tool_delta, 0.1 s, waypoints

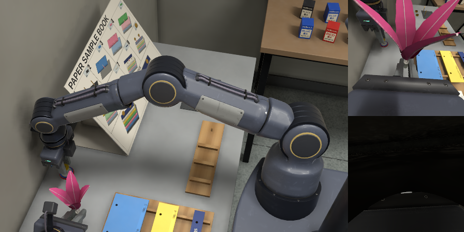R -310 1089 705, 0 100 0, 22 0 98, 22. L -238 1030 526, 22 57 79, 96 0 -27, 12. Base. Camera 1134, 0 78 63, 100 0 0

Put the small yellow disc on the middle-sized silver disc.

R500501522500500500478 L500500500500500500488 B501500500
